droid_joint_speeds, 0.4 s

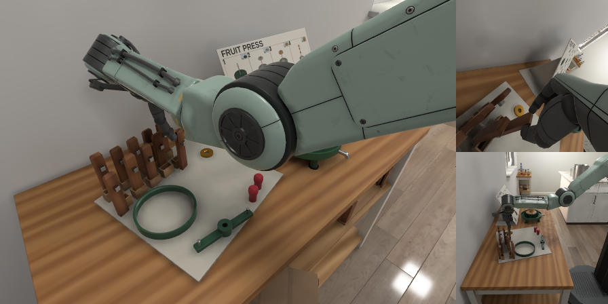R joints -9 45 50 -41 -94 72, 762 -33 141, -14 -10 -99, 35 -93 4, 15, tips 20 33 149, 20 81 150, 8 53 89, -13 49 80. Torso joints 696. Base. Camera 231 245 518, 60 -51 -61, -66 -75 -1

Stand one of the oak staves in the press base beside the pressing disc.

[0.00, 0.00, -0.02, 0.00, 0.01, 0.01, 1.00, 0.003, 0.021, -0.007, 0.004, -0.020, -0.007, 0.000, -0.001, -0.006, 0.000, 0.000, -0.007, 0.000, 0.000, 0.000, 0.000]
